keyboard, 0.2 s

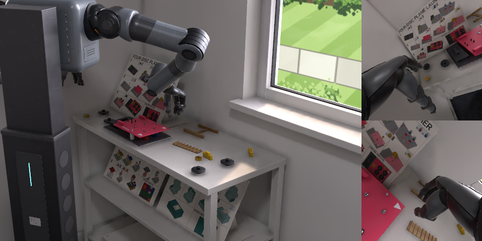R -28 723 2087, -1 100 2, 64 -1 77, 26, tips 17 25 123, 25 68 124, 6 68 124, -13 40 67. L -494 654 2254, 0 100 0, -63 0 -77, 96, tips 17 13 122, 29 -106 123, 6 -107 125, -18 -107 121. Base. Camera 849, 0 34 94, 100 0 0

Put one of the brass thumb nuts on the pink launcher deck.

R> d15 r2 s3 e12
